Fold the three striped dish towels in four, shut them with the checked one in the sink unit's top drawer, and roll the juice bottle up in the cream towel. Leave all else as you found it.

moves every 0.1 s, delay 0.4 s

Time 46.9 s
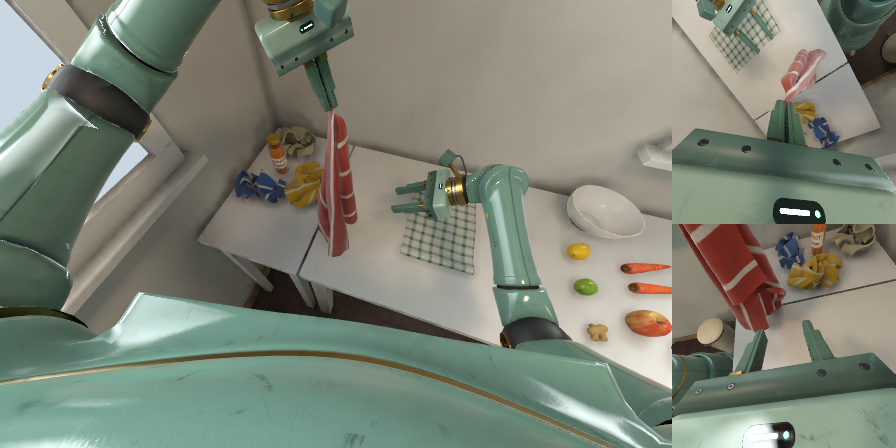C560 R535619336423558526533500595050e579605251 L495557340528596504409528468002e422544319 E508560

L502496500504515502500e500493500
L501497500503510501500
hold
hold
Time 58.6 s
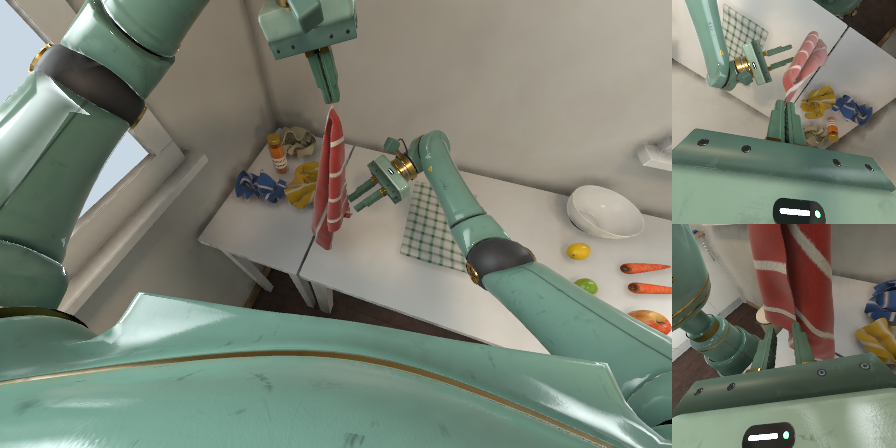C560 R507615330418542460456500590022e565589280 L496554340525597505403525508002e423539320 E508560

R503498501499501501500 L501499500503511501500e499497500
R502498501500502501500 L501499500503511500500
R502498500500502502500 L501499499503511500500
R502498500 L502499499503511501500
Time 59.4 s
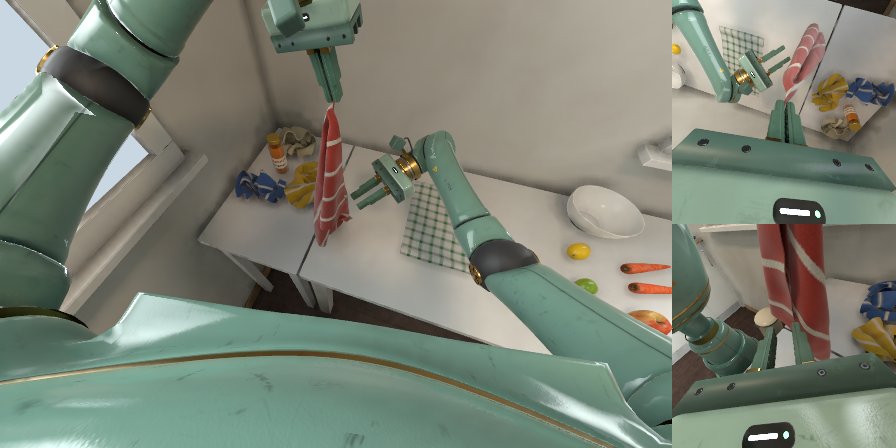C560 R509614331416539463459500591022e566590280 L497554341526597505409522535002e425540320 E508560

R503498501499502501500 L501499499503511501500
R503498501 L502499499503511501500
R503498500500501502500 L502499500503511501500e502499500
R502498501500501502500 L501499500503511500500e499497500
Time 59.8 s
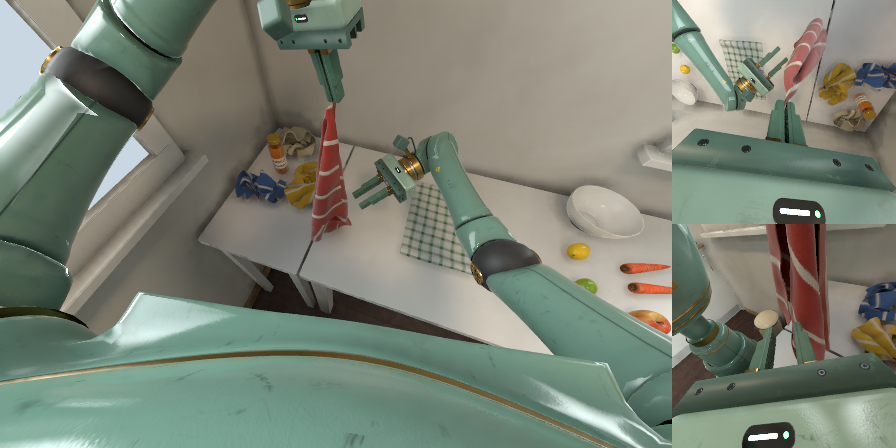C560 R510613331415538464461500592025e567590280 L497554341526597505417520551002e425540320 E508560

R502499501499501501500 L501499500503511500500
R502498501499501501500 L501499500503511500500e499498500
R502498500500501501500
L500499499501502500500
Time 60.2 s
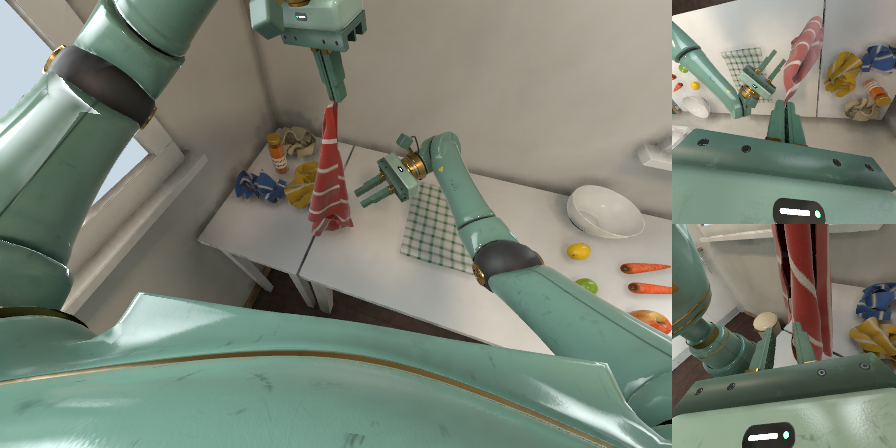C560 R511612332413536465463500593025e568590279 L498554341525597505426516565002e426540320 E508560

hold
hold
hold
hold
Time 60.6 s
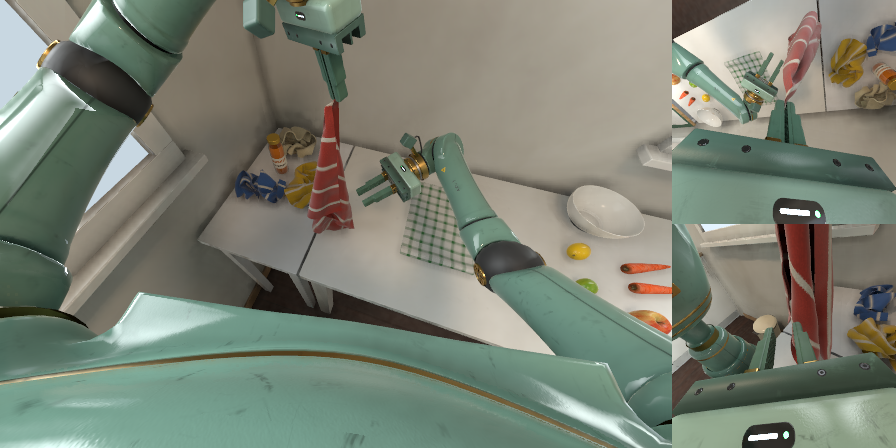C560 R512612332412534466464500593025e568590279 L499553341526596505436513576002e426539320 E508560

hold
hold
hold
hold
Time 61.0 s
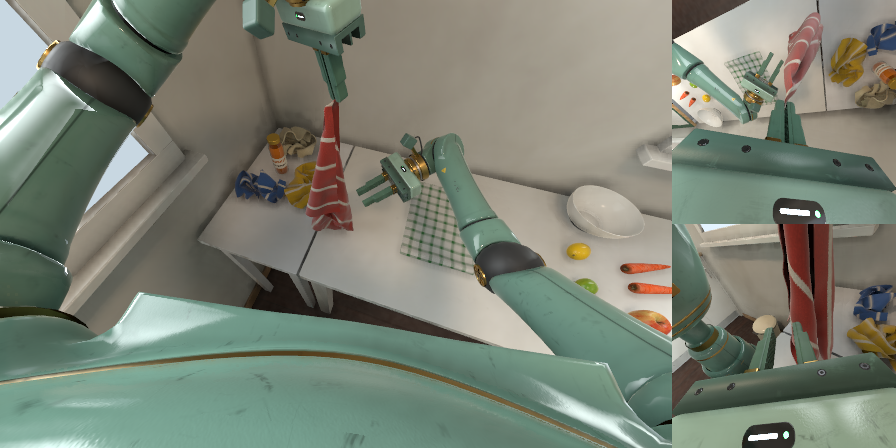C560 R512612332412534466464500593025e568590279 L499553341526596505436513576002e426539320 E508560

hold
hold
hold
hold
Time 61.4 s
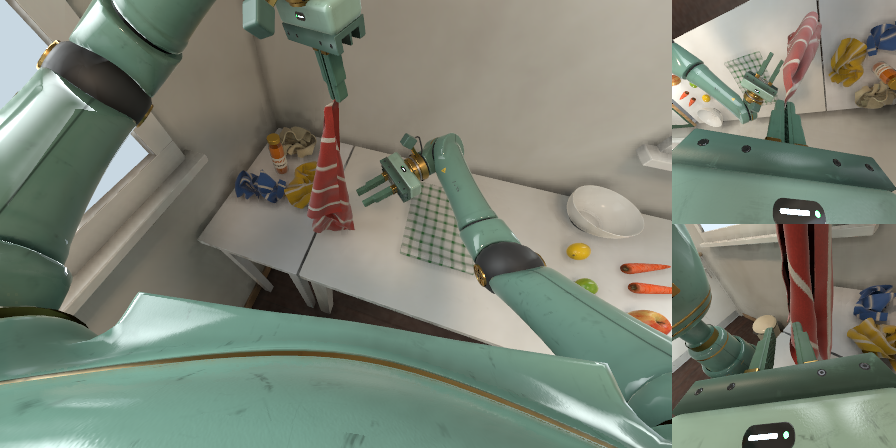C560 R512612332412534466464500593025e568590279 L499553341526596505436513576002e426539320 E508560

hold
hold
hold
hold
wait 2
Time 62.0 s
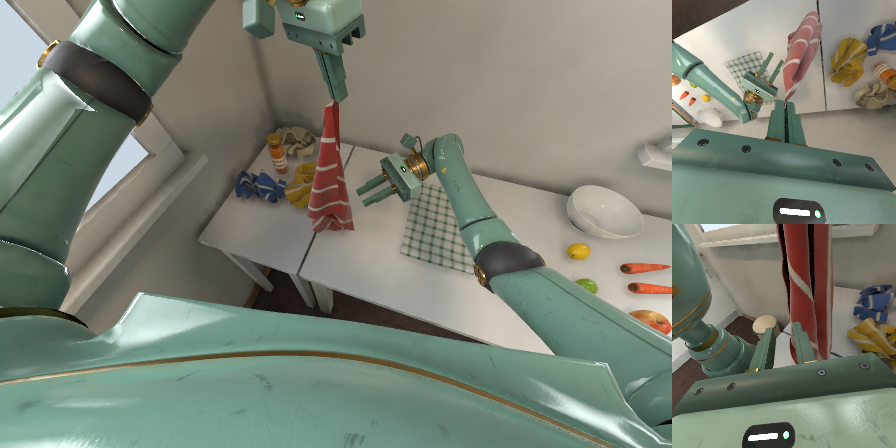C560 R512612332412534466464500593025e568590279 L499553341526596505436513576002e426539320 E508560

hold
hold
hold
hold
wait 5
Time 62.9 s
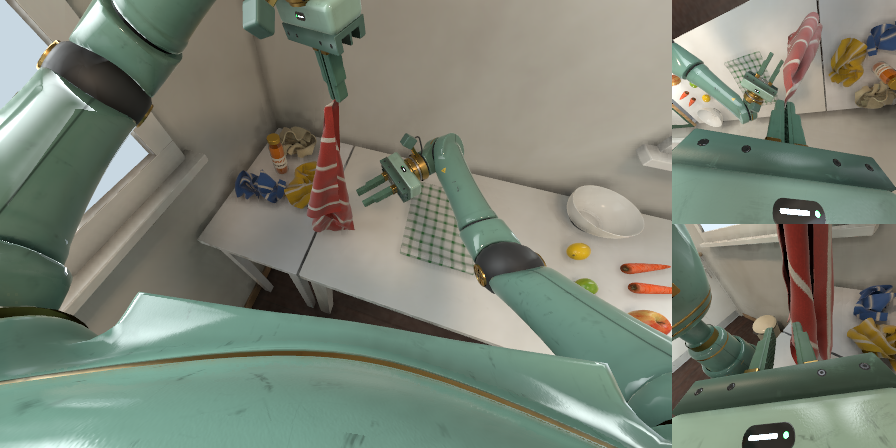C560 R512612332412534466464500593025e568590279 L499553341526596505436513576002e426539320 E508560

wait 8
R495510492499503504508
R490520485497506509515
R488522482496507511500
R488518485497507510500
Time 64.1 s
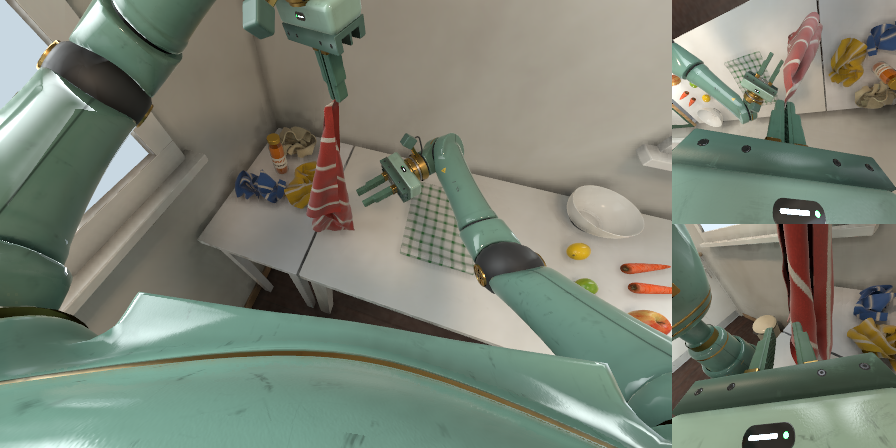C560 R512612332412534466464500593025e568590279 L499553341526596505436513576002e426539320 E508560

R486514488498504507500
R485510490
R485507493
R484504494
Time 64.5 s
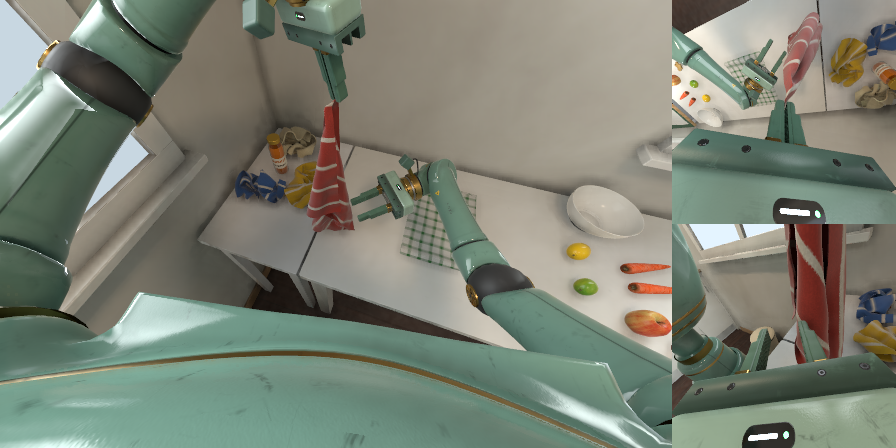C560 R508619327406522472472500596040e566597272 L499553341526596505436513576002e426539320 E508560

R484503495
R484502495
R490501497
hold
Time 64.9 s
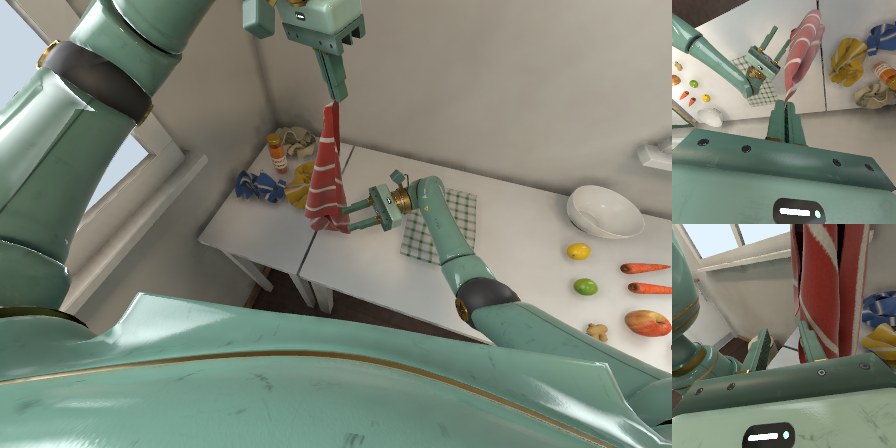C560 R502623324405517474474500597040e562601267 L499553341526596505436513576002e426539320 E508560

hold
hold
R500500499
hold
